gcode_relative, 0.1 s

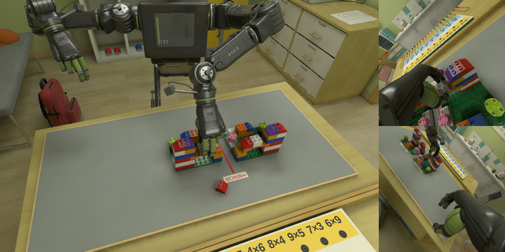R 373 -330 211, -2 0 -100, 82 58 -1, 48, tips 15 15 124, 24 78 126, 6 78 125, -10 40 66, -22 39 59. L 617 76 91, 2 -2 -100, -98 -21 -2, 32, tips 14 -25 124, 23 -73 125, 6 -73 125, -10 -43 56, -22 -41 51. Base. Camera 1094 -3 673, -70 5 -71, 6 100 1

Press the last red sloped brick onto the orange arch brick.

T1 G91 G1 X0.0 Y0.0 Z0.0 A0.0 B0.0 C0.0 S48.2
T2 G91 G1 X0.0 Y0.0 Z0.0 A0.0 B0.0 C0.0 S41.1
T2 M100 (thumb) -0.1 1.6 0.0
T2 M100 (index) 0.0 2.5 0.0
T2 M100 (ring) 0.0 0.0 2.0
T2 M100 (little) -0.6 1.2 3.3
